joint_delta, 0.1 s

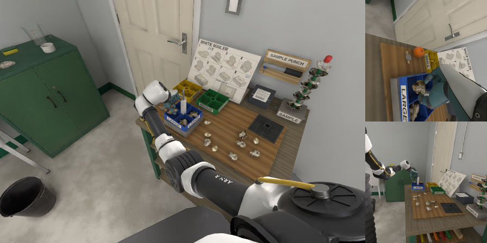R joints 40 -11 59 -42 -74 20, 617 -233 117, -15 -36 -92, 94 -35 -2, 21, tips 15 21 124, 16 69 126, 7 45 62, -10 42 56, -22 42 51. Torso joints 445. Base. Head -24 49. Camera 64 -34 694, 60 -27 -76, -41 -91 0

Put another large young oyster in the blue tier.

R497501497499505503485t500510498i501489497m500500501r499500501l501499500 B500500500
